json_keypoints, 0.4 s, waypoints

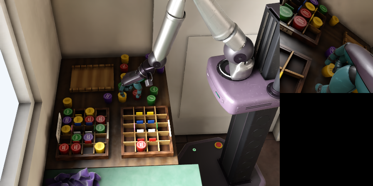R 474 -110 82, -1 0 -100, 95 -30 -1, 30, tips 15 16 125, 15 79 126, 6 44 74, -10 40 66, -22 39 60. Base. Camera 687 1018 1287, -15 -68 -72, -98 22 0
{"arm": {"points": [474.6, -109.7, 202.2, 449.9, -102.2, 82.4, 497.9, -117.3, 82.1], "thumb": [15.1, 15.7, 124.5], "index": [14.8, 78.6, 125.7], "middle": [6.0, 43.6, 73.8], "ring": [-9.7, 40.1, 66.1], "little": [-21.6, 38.8, 59.8]}, "base": [0.0, 0.0, 0.000]}

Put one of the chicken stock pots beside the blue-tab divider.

{"arm": {"points": [468.6, -277.8, 192.8, 443.5, -270.7, 73.0, 491.9, -284.8, 72.6], "thumb": [15.0, 15.9, 124.5], "index": [14.8, 78.2, 125.7], "middle": [6.0, 43.7, 73.7], "ring": [-9.7, 40.2, 66.2], "little": [-21.1, 39.5, 59.1]}, "base": [0.0, -0.2, 0.000]}
